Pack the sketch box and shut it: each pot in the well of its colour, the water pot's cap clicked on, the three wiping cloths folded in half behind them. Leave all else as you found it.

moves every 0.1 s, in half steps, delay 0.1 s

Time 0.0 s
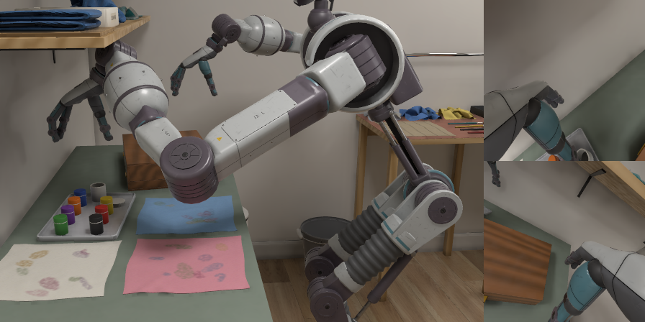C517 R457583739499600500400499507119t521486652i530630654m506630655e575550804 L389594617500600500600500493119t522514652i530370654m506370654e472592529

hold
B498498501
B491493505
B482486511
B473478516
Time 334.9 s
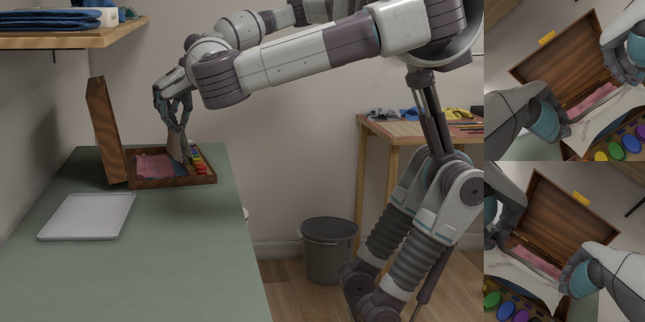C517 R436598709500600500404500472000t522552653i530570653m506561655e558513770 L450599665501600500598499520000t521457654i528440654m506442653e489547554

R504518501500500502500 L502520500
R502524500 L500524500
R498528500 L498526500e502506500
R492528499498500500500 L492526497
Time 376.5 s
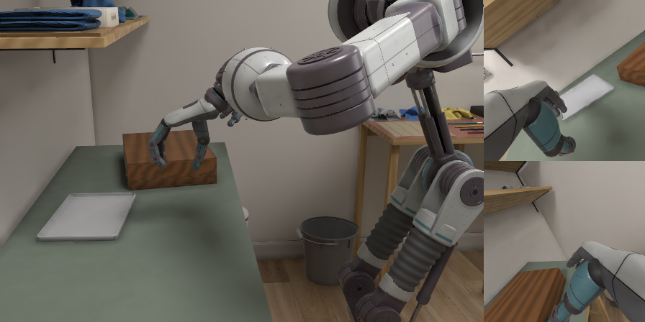C517 R488604718420556481477500597079t522490653i521625654m509555593e639562752 L462597564486599500599514502059t521482653i530402655m506402654e534536455

done
